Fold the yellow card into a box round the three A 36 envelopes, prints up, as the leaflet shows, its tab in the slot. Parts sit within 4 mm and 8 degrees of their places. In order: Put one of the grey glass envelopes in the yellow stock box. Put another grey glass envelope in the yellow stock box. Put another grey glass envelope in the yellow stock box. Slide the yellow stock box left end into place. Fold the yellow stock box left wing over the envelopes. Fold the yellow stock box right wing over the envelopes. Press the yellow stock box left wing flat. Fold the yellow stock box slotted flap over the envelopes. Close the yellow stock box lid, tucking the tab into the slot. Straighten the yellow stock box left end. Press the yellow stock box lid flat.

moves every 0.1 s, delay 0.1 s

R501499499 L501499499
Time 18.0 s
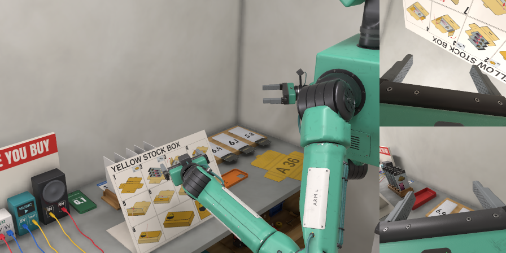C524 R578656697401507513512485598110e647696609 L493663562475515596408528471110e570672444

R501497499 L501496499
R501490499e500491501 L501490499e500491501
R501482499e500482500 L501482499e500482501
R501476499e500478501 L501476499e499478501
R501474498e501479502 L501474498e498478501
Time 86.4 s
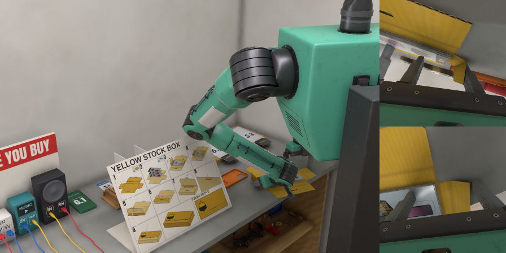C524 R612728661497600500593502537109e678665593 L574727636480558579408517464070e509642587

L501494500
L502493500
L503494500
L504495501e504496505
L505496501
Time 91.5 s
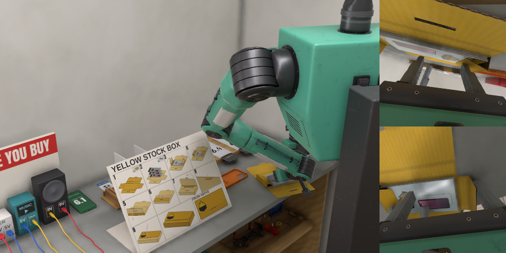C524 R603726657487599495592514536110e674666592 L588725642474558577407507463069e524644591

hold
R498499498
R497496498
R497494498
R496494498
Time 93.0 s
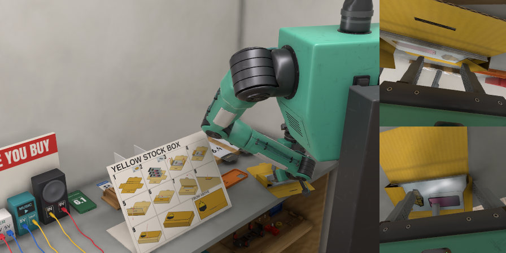C524 R598723655487599495592514536110e672666592 L588725642474558577407507463069e524644591

R497493498
R493495497
R490497496e490502499
R488499495
R487501495500500499500
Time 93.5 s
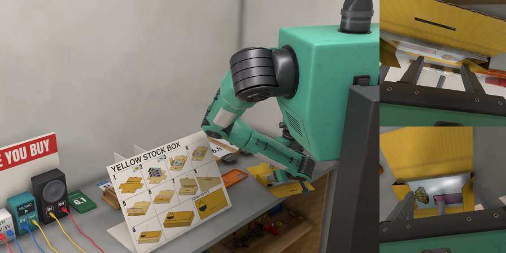C524 R595721654487599495592514536110e669667592 L588725642474558577407507463069e524644591

R488502495501500498500
R488504495501500497500
R488506495501500496500
R492503496
hold
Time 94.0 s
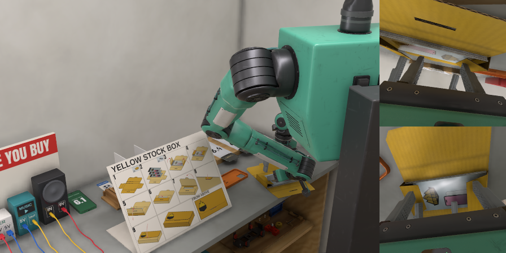C524 R588723651492600496593509536110e664667592 L588725642474558577407507463069e524644591

hold
R500500499
hold
R501500500
R503500501
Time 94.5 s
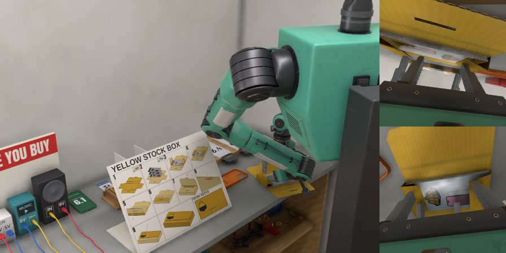C524 R588723651492600496593509536110e664667592 L588725642474558577407507463069e524644591

R505500502
R506501501
R504503501501500499500
R502505500501500498500
R501504499
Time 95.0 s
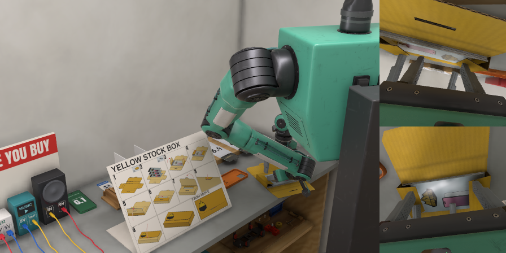C524 R590725652493600497593507536110e665667592 L588725642474558577407507463069e524644591

R500503499
hold
L501502499
hold
L503502499
L504502500
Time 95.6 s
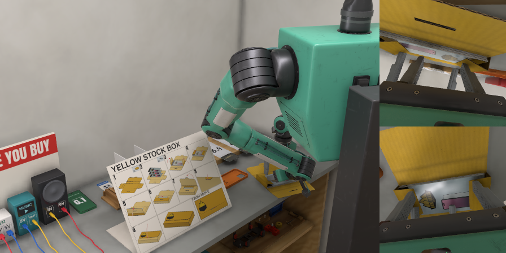C524 R590726652494600498593506536110e664667593 L588725642474558577407507463070e525644591

hold
hold
hold
hold
L503502499
L504502500
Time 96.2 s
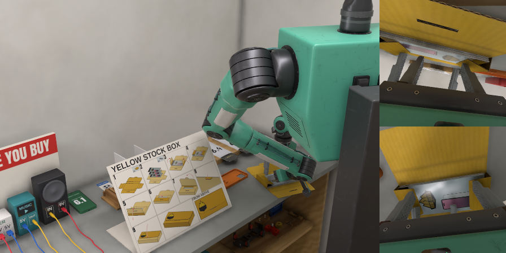C524 R590726652494600498593506536110e664667593 L588725642473558577407507463070e525644591

hold
L504503500
hold
hold
R500502499500500499500
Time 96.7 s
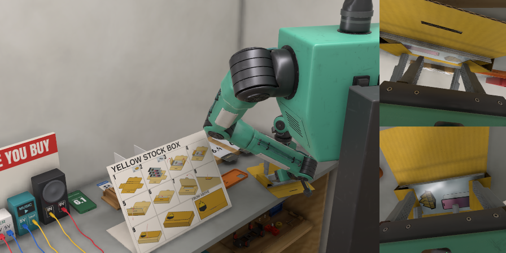C524 R591726652494600498593506536110e664667593 L589725643473558577407507463070e526644591

R500503499501500497500
R500504499502500496500
R500504499502500496500 L501500499
L500497499
L499492497
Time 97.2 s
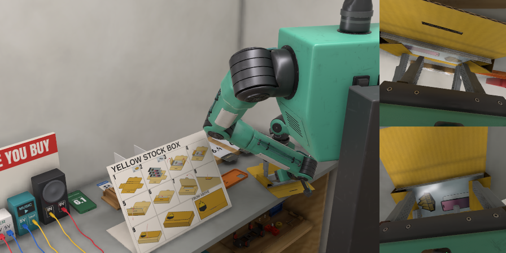C524 R591727652501600501593498536109e663666593 L590725642474559577407508463069e526644591

L500488492e495493504
L503487487499500499460
L503491485495495498460
L500495486491490497460
L499498486489487496460
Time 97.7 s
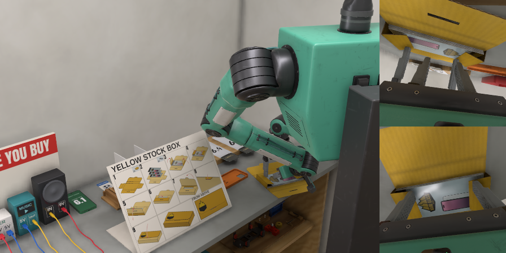C524 R591727652501600501593499536109e663666593 L590720637471565570411508456029e524643591

L499498485489487495470
L500498484489487494500
L500498485489486493500
L500499485489486492500
L500499485490486492500
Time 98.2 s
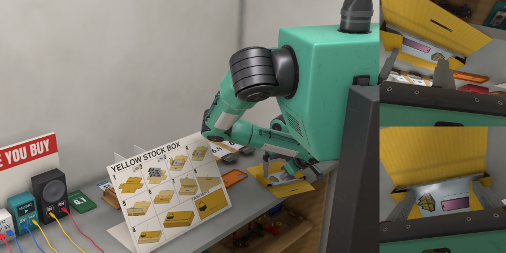C524 R591727652501600501593499536109e663666593 L591720628466582546426507433000e523646588

L501499485490487492500
L502500485490487491500
L501500486491486490500
L502500486492486490500
L503499487493487490500
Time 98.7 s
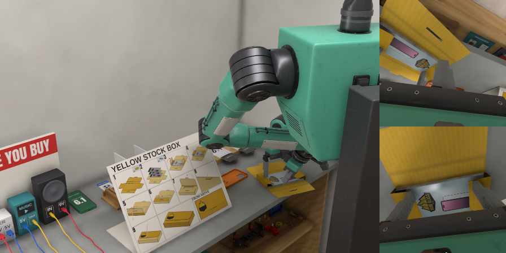C524 R591727652501600501593499536110e663666593 L592720621473593523447506415000e519651583

L503500488493487489500
L502501489493487489500
L503501489494487489500
L503501490495487488500
L504501490495486488500
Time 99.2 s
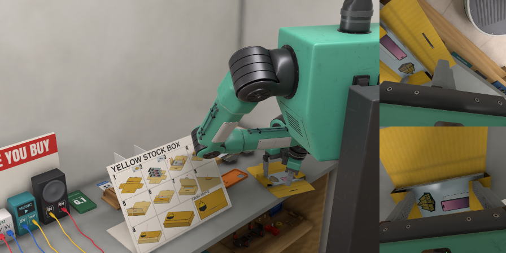C524 R591727652501600501593499536110e663666593 L594720615491599507471504404000e514656575

L504501491496486488500e487507486
L504502492497487487500
L503502493498487487500
L504502493498487487500
L504503494499487487500
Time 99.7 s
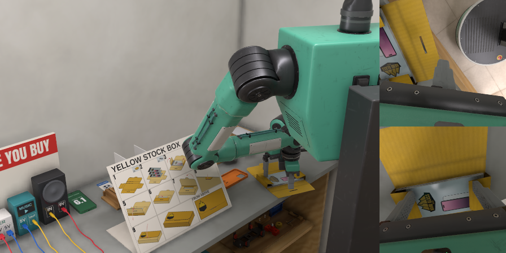C524 R591727652501600501593498536110e663666593 L596721611514599503498503400000e507661565

L504503495500487487500
L503503497500487487500
L503503498501487487500
L503504498502486487500
L503504498502487487500
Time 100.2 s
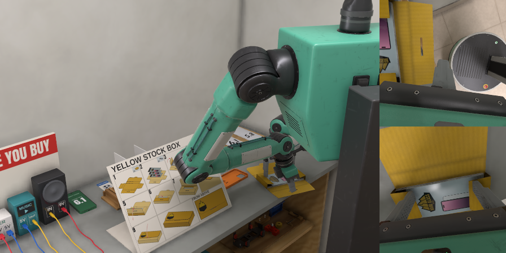C524 R591727652501600501593498536110e663666593 L598723610536593511524502403000e502665551

L502504500503489489500
L502503501503491492500
hold
hold
L501499500500500500500
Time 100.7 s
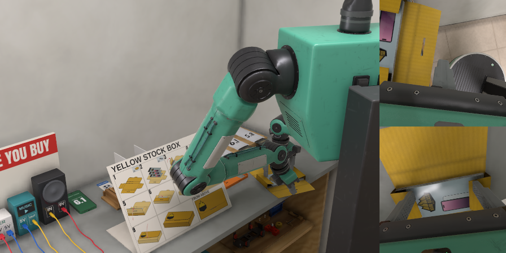C524 R591727652501600501593498536110e663666593 L599724610545587519537502407000e500668543

hold
L500499499
hold
hold
L501499499
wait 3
R500502499 L501507500505500500500
R500503499500500500500 L501514501510500501500
